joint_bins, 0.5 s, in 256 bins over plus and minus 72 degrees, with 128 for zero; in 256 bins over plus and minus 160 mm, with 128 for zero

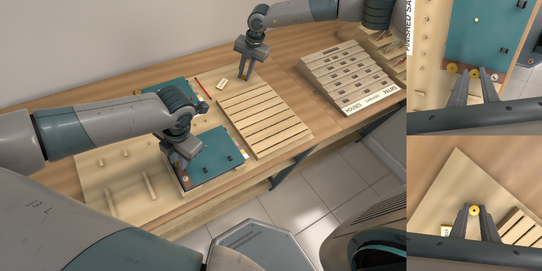R joints 83 25 -113 63 -84 64 -82, 735 -231 23, 0 0 -100, -87 -49 0, 23. L joints 87 45 -112 126 73 -72 -162, 462 207 82, 0 0 -100, -92 -39 0, 24. Torso joints 790. Base. Camera 190 310 695, 45 -30 -84, -47 -88 6

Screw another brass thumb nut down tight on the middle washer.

128 128 128 128 128 128 128 0 118 130 140 128 126 120 229 62 128 128 128 128
